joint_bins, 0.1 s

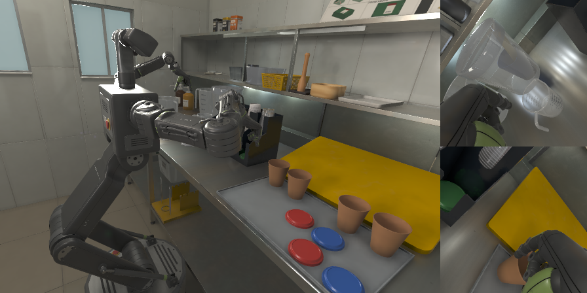R joints 101 77 -86 131 66 -83 50, 419 -315 173, 1 -17 -99, 100 2 1, 56, tips 15 -1 125, 15 95 126, 6 43 75, -9 40 66, -22 39 59. L joints 127 74 -99 93 85 -81 10, 487 451 297, 3 17 -99, -100 9 -1, 69, tips 15 12 123, 15 -101 125, 6 -43 74, -9 -41 66, -21 -39 59. Torso joints 390. Base. Camera -211 -995 512, 54 76 -36, 83 -56 6

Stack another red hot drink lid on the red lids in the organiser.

125 139 128 123 127 132 119 148 128 128 128 128 128 128 128 128 128 128 128 128 128 128 128 128 128 128 128 128 128 128 183 128 128 128 128 128 128 128 128 128 128 128 128 128 128 128 128 128 128 128
